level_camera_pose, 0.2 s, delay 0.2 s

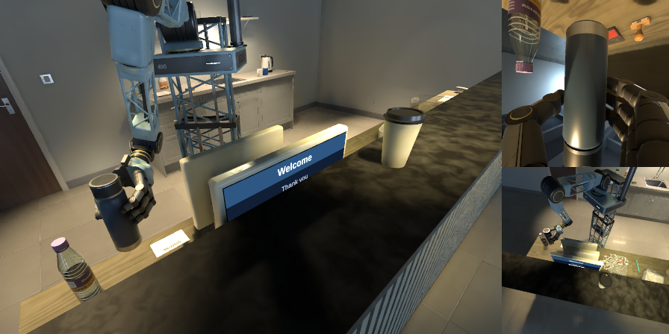R -390 399 523, -5 35 -94, 100 -1 -6, 63, tips 0 -44 175, 30 41 178, 0 42 178, -30 38 178. Camera 675, -3 48 88, 100 7 0
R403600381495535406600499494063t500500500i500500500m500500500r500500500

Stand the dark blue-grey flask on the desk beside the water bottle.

R395624389489535407599500488049t500525494i500486497m500484497r500489498
